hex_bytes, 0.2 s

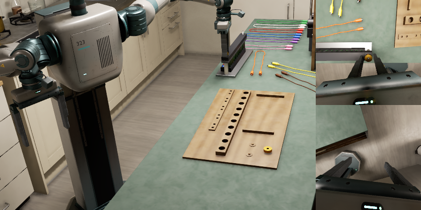R -429 693 1204, 0 100 0, -79 0 -62, 128. L 235 834 2057, 0 100 0, -29 0 -96, 39. Base. Camera 960, -5 47 88, 99 11 0

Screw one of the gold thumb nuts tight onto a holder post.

8008008008008008000008047FC7F981780F2B9B25800800800
